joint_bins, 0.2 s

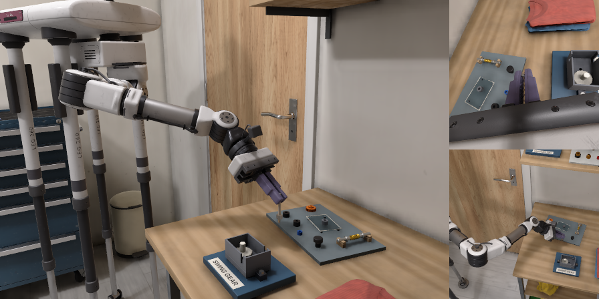R joints 68 99 -105 104 -138 49 78, 879 -206 122, 76 -22 -61, -28 -96 1, 5. Torso joints 629. Base. Camera 1163 -903 428, -50 83 -25, 86 51 -3

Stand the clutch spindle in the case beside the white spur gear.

137 133 128 117 142 117 115 0 128 128 128 128
